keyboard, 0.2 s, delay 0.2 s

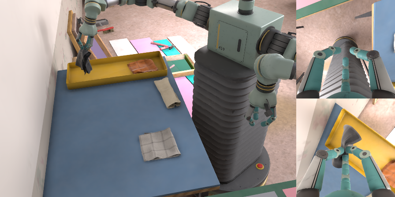R -386 782 1455, -33 94 -5, 92 33 21, 3, tips 0 -13 146, 10 2 147, -6 3 146. L 360 770 811, 0 100 0, -91 0 -42, 27, tips 0 21 146, 18 -11 147, -19 -11 147. Base. Camera 961, -3 62 78, 100 5 0

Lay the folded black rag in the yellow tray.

R> d22 f19 w5 z3
